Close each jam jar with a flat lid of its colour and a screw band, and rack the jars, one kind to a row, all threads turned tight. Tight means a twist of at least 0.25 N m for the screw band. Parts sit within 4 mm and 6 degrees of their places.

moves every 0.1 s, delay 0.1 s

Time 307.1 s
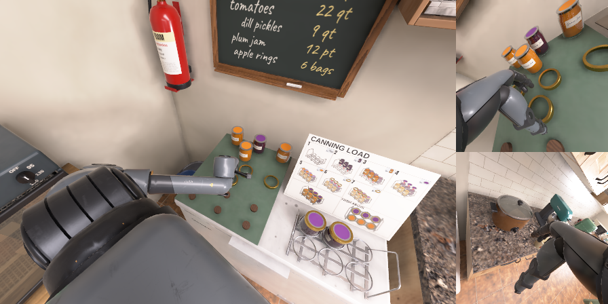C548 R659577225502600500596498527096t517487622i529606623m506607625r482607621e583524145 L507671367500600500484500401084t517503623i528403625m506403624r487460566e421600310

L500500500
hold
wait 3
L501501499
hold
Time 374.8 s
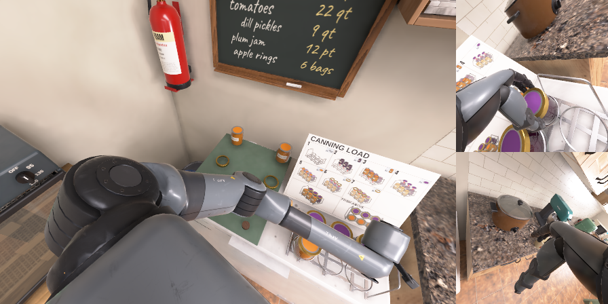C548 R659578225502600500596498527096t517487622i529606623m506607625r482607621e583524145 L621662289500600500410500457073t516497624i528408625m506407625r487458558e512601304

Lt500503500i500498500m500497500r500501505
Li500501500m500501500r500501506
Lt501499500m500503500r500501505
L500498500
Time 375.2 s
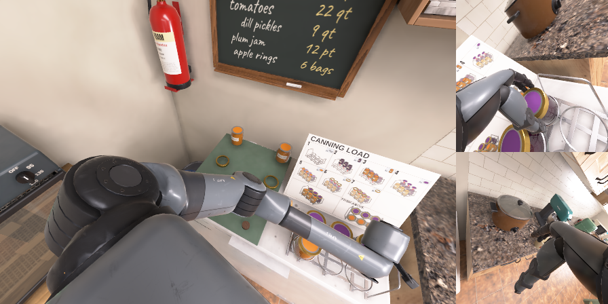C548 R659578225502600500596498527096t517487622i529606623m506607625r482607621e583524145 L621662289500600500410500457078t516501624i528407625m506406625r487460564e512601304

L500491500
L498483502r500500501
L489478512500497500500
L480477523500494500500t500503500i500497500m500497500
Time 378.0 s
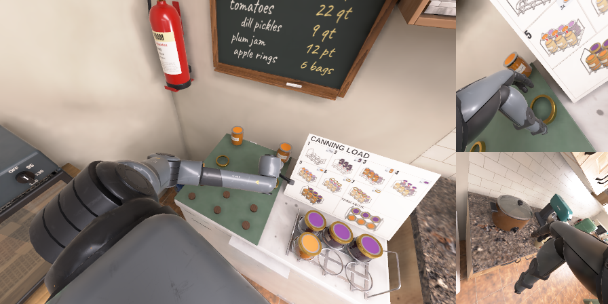C548 R659577225502600500596498527096t517487622i529606623m506607625r482607621e583524145 L555671364500600500451500413084t517504624i528403625m506403625r487460567e455606324

hold
L501500500e501510489
Le503521477
L500500499e505524472
L500499499e507523470
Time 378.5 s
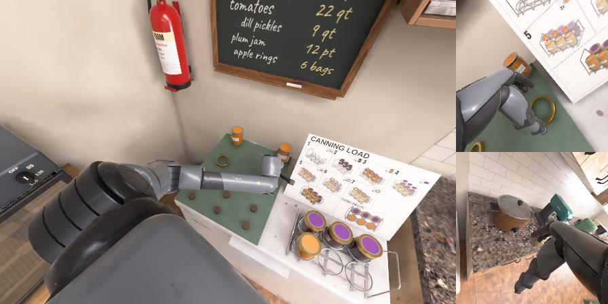C548 R659578225502600500596498527096t517487622i529606623m506607625r482607621e583524145 L555671364500600500451500413084t517504624i528403625m506403625r487460567e456613316

Le510521469
Le512519469
Le510514476
L500501500
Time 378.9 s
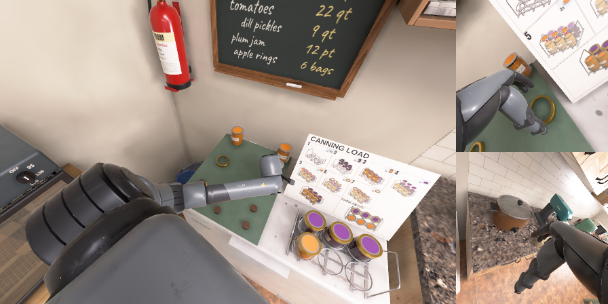C548 R659578225502600500596498527096t517487622i529606623m506607625r482607621e583524145 L555671364500600500451500413084t517504624i528403625m506403625r487460567e461621304

hold
hold
L499505500
L499511499
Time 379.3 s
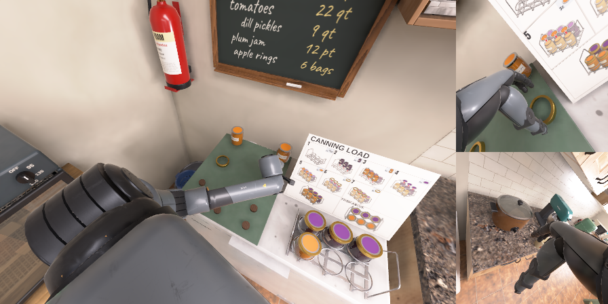C548 R659578225502600500596498527096t517487622i529606623m506607625r482607621e583524145 L555672364500600500451501413084t517504624i528403625m506403625r487460567e461621303

L499516498
L500518499
L500516499
L500511500
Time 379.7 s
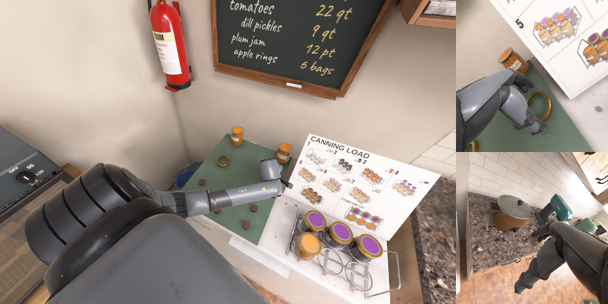C548 R659578225502600500596498527096t517487622i529606623m506607625r482607621e583524145 L555679364500600500451500413084t517504624i528403625m506403625r487460567e462622302

L499506500
hold
hold
hold
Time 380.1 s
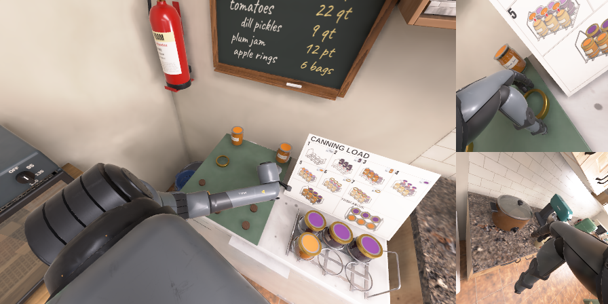C548 R659578225502600500596498527096t517487622i529606623m506607625r482607621e583524145 L555681364500600500451500413084t517504624i528403625m506403625r487460567e462622302

Lt500495500i500505500m500505500
hold
Lt500495500i500505500m500505500
L500500500499501500500t500495500i500505500m500505500
Lt500495500i500505500m500505500
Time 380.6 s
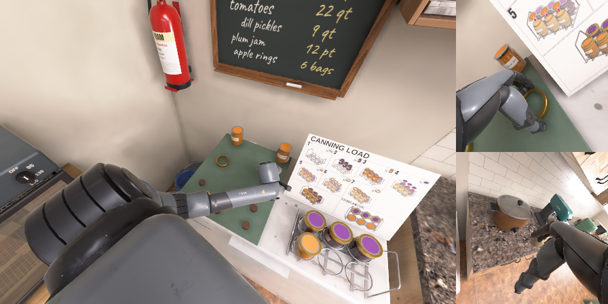C548 R659578225502600500596498527096t517487622i529606623m506607625r482607621e583524145 L555681364500600500451500413073t517498624i528409625m506408625r487460567e462622302

L500500500500499500500t500495500i500505500m500505500
Lt500499500i500501500m500501500
L500500500500500500500t500494500i500502500m500502500r500500499
Lt500488500i500505500m500505499r500500497
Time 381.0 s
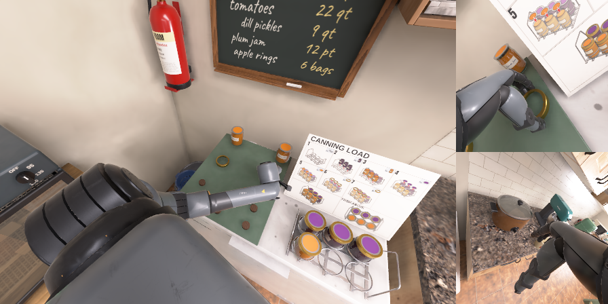C548 R659578225502600500596498527096t517487622i529606623m506607625r482607621e583524145 L555681364500600500451500413069t517497623i527412625m506411625r487460567e462622302

Lt500484500i500507500m500507499
Lr500500497
Lt501484499i499509500m500509499r500500497
L500499500r500500497
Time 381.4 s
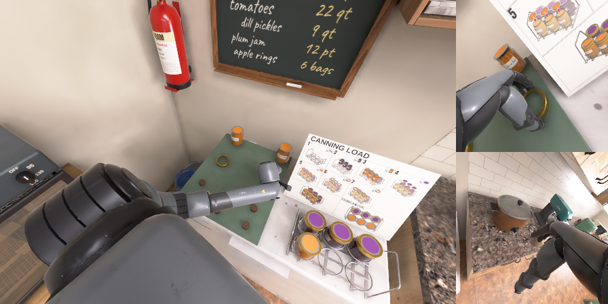C548 R659578225502600500596498527096t517487622i529606623m506607625r482607621e583524145 L555681364500600500451500413066t516494624i527412625m506411624r487460563e462622302

L500493500r500500497
L500485501r500500497
L501476506500501500500
L503469512500502501500t502484500r500499498
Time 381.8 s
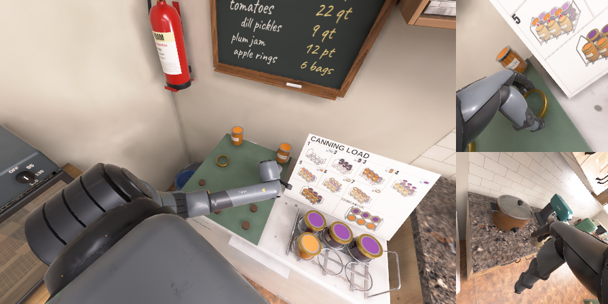C548 R659578225502600500596498527096t517487622i529606623m506607625r482607621e583524145 L555677364500600500451500413066t516494623i527413625m506411624r487460559e461621303

L507465521500503500500
L509465529500505500500
L510468534500506500500r500499499
L511470537500506500500
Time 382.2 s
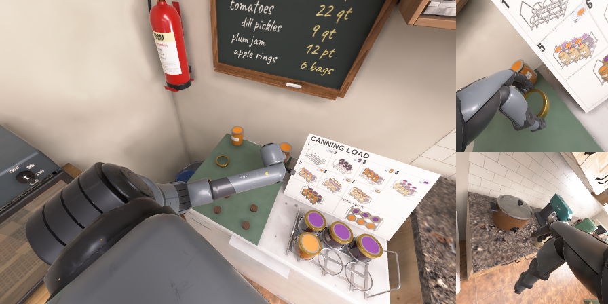C548 R659578225502600500596498527096t517487622i529606623m506607625r482607621e583524145 L558661374500600500445500416066t517495624i527413625m506412624r487459558e465616312

L511472538500505500500
L511472538500506500500
L511474539500506500500
L511475540500506500500
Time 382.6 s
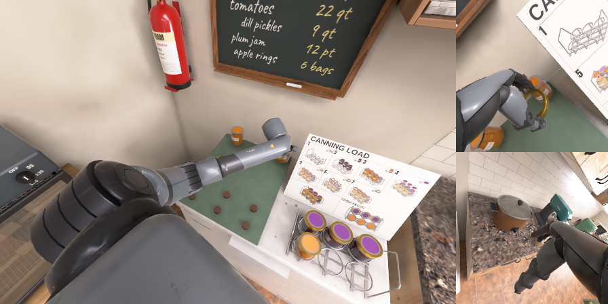C548 R659578225502600500596498527096t517487622i529606623m506607625r482607621e583524145 L563649391500600500438500422066t517495624i527413625m506412624r487458557e474607323

L512482538500506500500
L511490536501505500500
L507502523501503500500
L503509510
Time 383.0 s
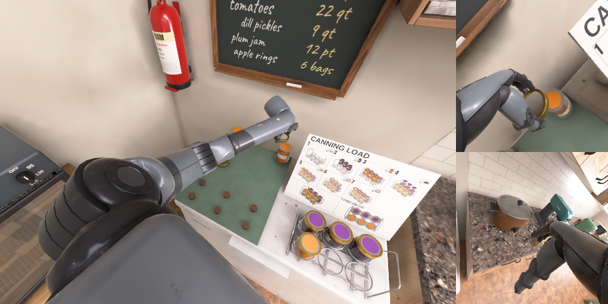C548 R659578225502600500596498527096t517487622i529606623m506607625r482607621e583524145 L567643407499600500432500427066t517495624i527413625m506412624r487458557e484596330

L500509502501501500500
hold
L499501499500500499500
hold
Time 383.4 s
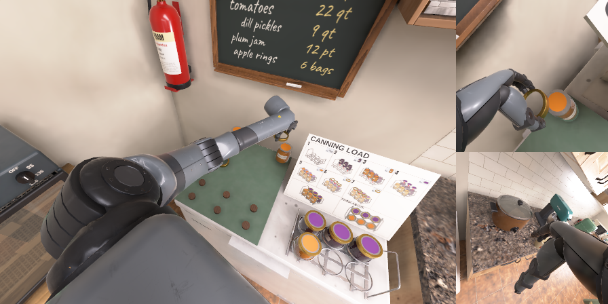C548 R659578225502600500596498527096t517487622i529606623m506607625r482607621e583524145 L568646408500600500431500428066t517495624i527413625m506412624r487458557e485597330

hold
L504503496
L509507491
L514512485
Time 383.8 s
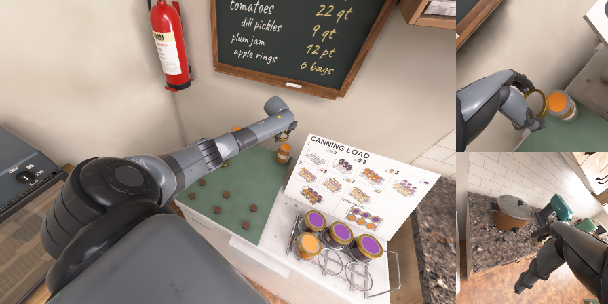C548 R659578225502600500596498527096t517487622i529606623m506607625r482607621e583524145 L569647407500600500431500428066t517495624i527413625m506412624r487458557e486597329

L517514482
L513516486
L507517492
L502516497
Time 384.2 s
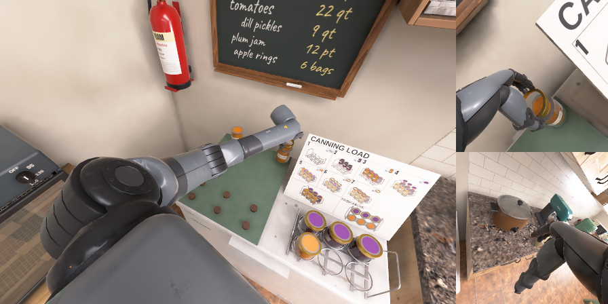C548 R659578225502600500596498527096t517487622i529606623m506607625r482607621e582524145 L575653401500600500431500428066t517495624i527413625m506412624r487458557e489599326

L500512500
L499506501
hold
hold
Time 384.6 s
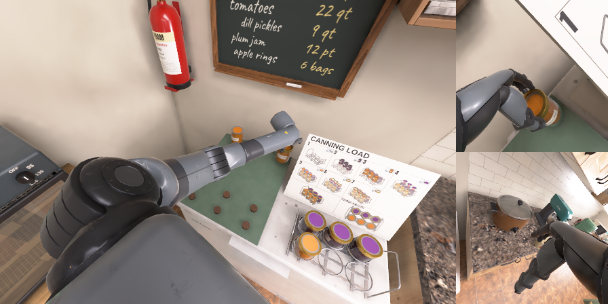C548 R659578225502600500596498527096t517487622i529606623m506607625r482607621e583524145 L575658400500600500431500428066t517495624i527413625m506412624r487458557e490599325

hold
hold
L500505500t501475498i499512500m500512499r500499500
L500508500500502500500t502466495i499517499m500517498
L500507500500512500500t502465495i499517499
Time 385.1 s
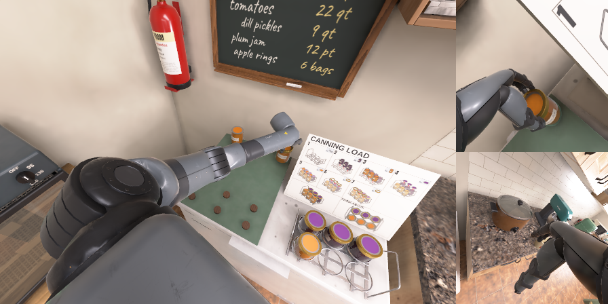C548 R659577225502600500596498527096t517487622i529606623m506607625r482607621e583524145 L575659401500600500430500428065t516494624i527414625m506412624r486457557e491599325

L499507500499524500500t503464494m500517497
L498508500499532501500r500500499
L498508501499535501500m500518497
L498507501499524500500e516476509
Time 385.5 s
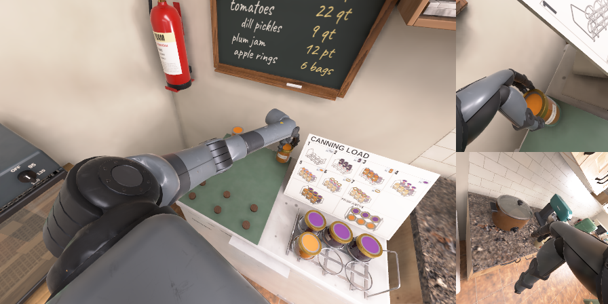C548 R659577225502600501596497527096t517487622i529606623m506607625r482607621e583524146 L576659401500600501407500464064t517494623i527414625m506412624r486457556e495592330

hold
hold
hold
L499502500
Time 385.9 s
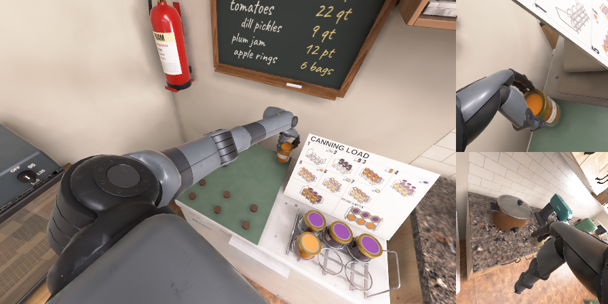C548 R659578225502600501596498527096t517487622i529606623m506607625r482607621e583524146 L576659401501600500404501471064t517494623i527414625m506412624r486457556e496589331

L499498500
L499495500
L499493500
L500493500
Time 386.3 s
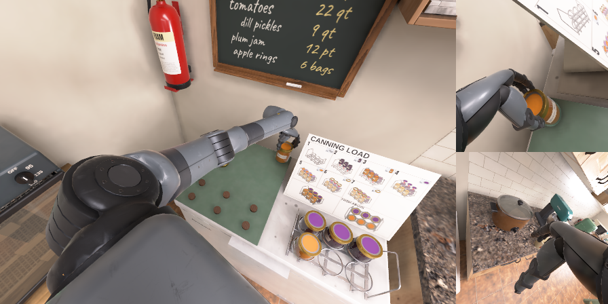C549 R659578225502600500596498527096t517487622i529606623m506607625r482607621e582524144 L574658400500600500404500471064t517494623i527414625m506412624r486457556e492590330

hold
hold
hold
L497495499500496500500
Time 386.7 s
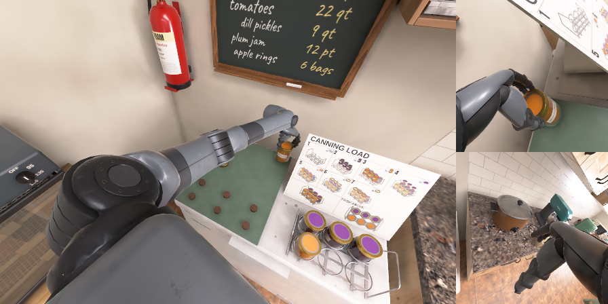C548 R659578225502600500596498527096t517487622i529606623m506607625r482607621e583524145 L575657400500600500404500471064t517494623i527414625m506412624r486457556e493590331

L492491497500491500500
L482493492500480500500
L474494488501470500500
L469497486501465500500
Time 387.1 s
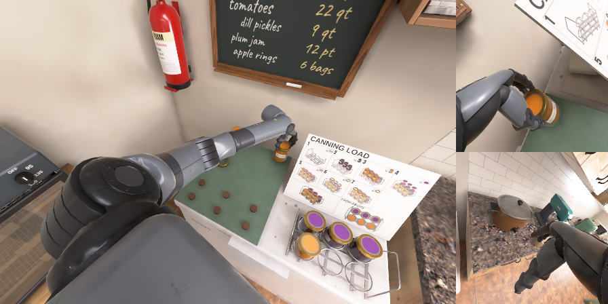C548 R659578225502600500596498527096t517487622i529606623m506607625r482607621e583524145 L567655397499600500416499445064t517494623i527414625m506412624r486457556e477600329

L470496486500463499500
L471499486500462500500
L471500486500462500500
L470500486500462500500
